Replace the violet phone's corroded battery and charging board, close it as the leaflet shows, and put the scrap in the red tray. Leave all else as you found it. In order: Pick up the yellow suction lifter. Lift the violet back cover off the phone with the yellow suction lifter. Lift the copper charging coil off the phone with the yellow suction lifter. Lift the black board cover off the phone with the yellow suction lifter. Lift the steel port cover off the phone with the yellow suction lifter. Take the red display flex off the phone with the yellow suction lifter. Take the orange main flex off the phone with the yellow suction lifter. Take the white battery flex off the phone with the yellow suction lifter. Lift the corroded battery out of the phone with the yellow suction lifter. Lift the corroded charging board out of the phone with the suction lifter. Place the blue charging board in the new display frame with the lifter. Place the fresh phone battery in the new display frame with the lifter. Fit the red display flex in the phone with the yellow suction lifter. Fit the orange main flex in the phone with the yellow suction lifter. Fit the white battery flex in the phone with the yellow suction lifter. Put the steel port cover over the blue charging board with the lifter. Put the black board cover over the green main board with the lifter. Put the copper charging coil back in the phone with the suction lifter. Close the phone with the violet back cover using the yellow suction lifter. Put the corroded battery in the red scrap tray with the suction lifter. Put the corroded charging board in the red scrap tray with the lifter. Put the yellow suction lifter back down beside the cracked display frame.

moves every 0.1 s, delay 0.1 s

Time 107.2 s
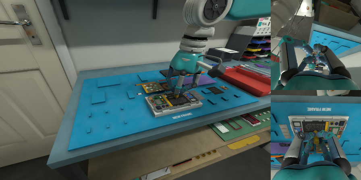C535 R534548320496600501412497548007t500490622i510500622m500511623r490500622e608485315 L441524275540591512411536526006t500500623i519500591m500481591r481500591e368478217 E473535

R496503502494500489500t501522484i467498471m502469476r530498477
R494503503493500487500t501522484i467498471m502469476r530498477
R494504503493500486500t501523484i467498472m502470477r530498477
R494504503493500486500t501523484i467498472m502470477r530498477
R495504503493500487500t501523484i467498472m502470477r530498477
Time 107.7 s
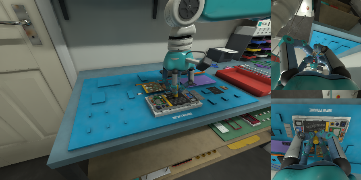C535 R533548321515598491414518547007t500490622i510500622m500510622r490500622e596488321 L441524275540591512411536526006t500500623i519500591m500481591r481500591e368478217 E473535

R498501501495500492500t501523484i467498472m502470477r530498477
R500496501t501523484i467498472m502470477r530498477
R502490506501500501500t501523484i467498472m502470477r530498477
R503486515503500504500t501523484i467498472m502470477r530498477
R505489529504500507500t501523484i467498472m502470477r530498477
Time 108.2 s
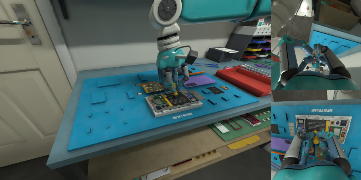C535 R532546323526595484416531545007t500490622i510500622m500511623r490500622e589488323 L441524275540591512411536526006t500500623i519500591m500481591r481500591e368478217 E473535

R507495542505500510500t501523484i467498472m502470477r530498477
R509498547505500511500t501523484i467498472m502470477r530498477
R509498548506501511500t501523484i467498472m502470477r530498477
R509499548506501511500t501523484i467498472m502470477r530498477
R508501545506500511500t501523484i467498472m502470477r530498477
